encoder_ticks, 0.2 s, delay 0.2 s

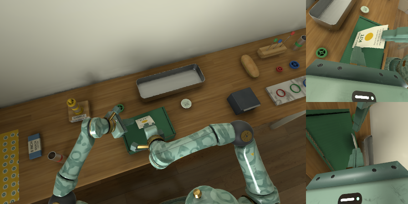R joints 139 -4 -92 95 -143 103 -28, 552 122 167, 76 10 -64, 63 9 77, 0. L joints 115 57 -77 96 -84 80 -55, 601 189 135, 22 -68 -70, -95 -31 0, 0. Torso joints 149. Base. Camera 291 159 962, 42 -10 -90, -23 -97 0
3625,1997,1002,3127,417,3224,1728,0,3356,2693,1169,3141,1095,2962,1417,0,149,0,0,2048

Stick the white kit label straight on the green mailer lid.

3615,1994,987,3176,397,3234,1777,0,3356,2693,1169,3141,1095,2962,1417,0,149,0,0,2048
